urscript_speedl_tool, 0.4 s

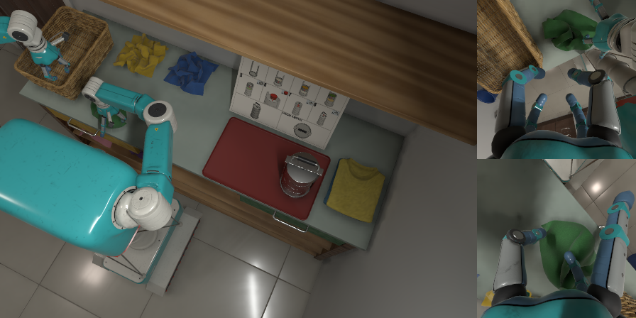R -499 1289 651, 1 100 1, -89 0 45, 44, tips 0 -30 123, 93 0 111, 0 28 123, -96 0 109. L -637 1058 721, 0 100 -1, 99 0 -13, 50, tips 0 32 123, 32 0 123, 0 -32 123, -32 0 123. Base. Camera 1330, 0 94 34, 100 0 0

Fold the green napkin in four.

speedl(in_tool([0.000, 0.001, 0.008, 0.00, 0.00, 0.00]), a=5) # right
rq_move(162) # right
set_thumb([0.000, 0.000, 0.000]) # right
set_index([0.000, 0.000, 0.000]) # right
set_middle([0.000, 0.000, 0.000]) # right
set_ring([0.000, 0.000, 0.000]) # right
speedl(in_tool([0.000, 0.001, -0.002, 0.00, 0.00, 0.00]), a=5) # left
rq_move(153) # left
set_thumb([0.000, 0.000, 0.000]) # left
set_index([0.000, 0.000, 0.000]) # left
set_middle([0.000, 0.000, 0.000]) # left
set_ring([0.000, 0.000, 0.000]) # left
set_base([0.000, 0.000, 0.000])
